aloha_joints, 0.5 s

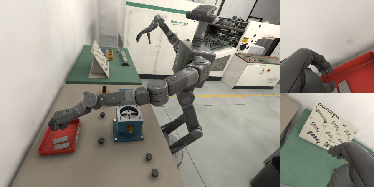R joints 120 91 -82 125 -89 91 -146, 333 -385 365, 0 0 -100, 100 0 0, 96, tips 15 -12 123, 21 106 124, 4 106 125, -13 107 122, -28 104 102. L joints 76 41 -93 42 42 -27 60, 712 492 92, 33 14 -94, -86 -37 -35, 17, tips 15 -31 124, 24 -63 126, 6 -63 125, -10 -40 66, -21 -39 60. Torso joints 386. Base. Camera 373 945 641, -5 -84 -54, -99 -2 13
[1.324, 0.723, -1.626, 0.742, 0.737, -0.475, 1.052, 0.17, 0.015, -0.031, 0.124, 0.024, -0.063, 0.126, 0.006, -0.063, 0.125, -0.010, -0.040, 0.066, -0.021, -0.039, 0.060, 2.098, 1.585, -1.424, 2.173, -1.554, 1.594, -2.553, 1.00, 0.015, -0.012, 0.123, 0.021, 0.106, 0.124, 0.004, 0.106, 0.125, -0.013, 0.107, 0.122, -0.028, 0.104, 0.102, 0.386, 0.000, 0.000, 0.000]

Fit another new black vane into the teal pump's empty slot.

[1.451, 0.809, -1.686, 0.981, 1.407, -0.556, 0.278, 0.15, 0.015, -0.031, 0.124, 0.024, -0.062, 0.126, 0.006, -0.062, 0.125, -0.010, -0.041, 0.065, -0.021, -0.039, 0.060, 2.099, 1.583, -1.423, 2.171, -1.553, 1.596, -2.553, 1.00, 0.015, -0.012, 0.123, 0.021, 0.106, 0.124, 0.004, 0.106, 0.125, -0.013, 0.107, 0.122, -0.028, 0.104, 0.102, 0.385, 0.000, 0.000, 0.000]
